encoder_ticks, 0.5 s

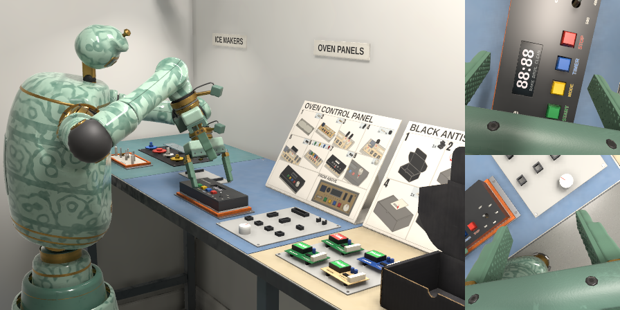R joints 152 85 -107 132 -123 115 9, 420 -364 205, 43 -1 -90, -2 -100 0, 69. L joints 94 1 -79 97 -138 94 -2, 454 -147 68, 18 -40 -90, -93 -38 -1, 106. Torso joints 229. Base. Camera 228 -1875 556, 16 96 -23, 99 -16 0
3773,3018,834,3548,652,3358,2152,69,3116,2065,1145,3157,478,3114,2029,106,229,0,0,2048

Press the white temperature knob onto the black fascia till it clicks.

3598,2998,754,3458,565,3149,2317,42,3160,2261,1206,3337,595,3161,1935,110,229,0,0,2048
